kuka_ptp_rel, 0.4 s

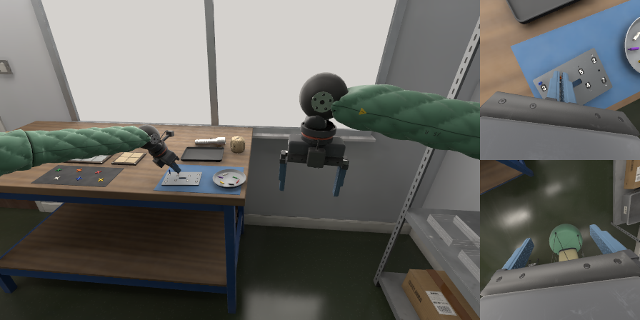R joints 96 36 -81 118 -81 99 -98, 639 -49 230, 0 0 -100, 0 -100 0, 110. L joints 95 55 -108 80 98 -47 -6, 970 447 33, 43 -24 -87, -49 -87 0, 4. Torso joints 616. Camera 153 20 551, 87 17 -47, 19 -98 0

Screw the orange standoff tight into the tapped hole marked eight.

R: PTP_REL {A1 -0.06, A2 0.09, A3 -0.03, A4 0.09, A5 -0.07, A6 -0.07, A7 -0.01}
L: PTP_REL {A1 -13.98, A2 -2.88, A3 23.07, A4 -10.98, A5 8.49, A6 -19.34, A7 -42.70}
L: GRIP(0.2)
SET_torso({t1 1.0})
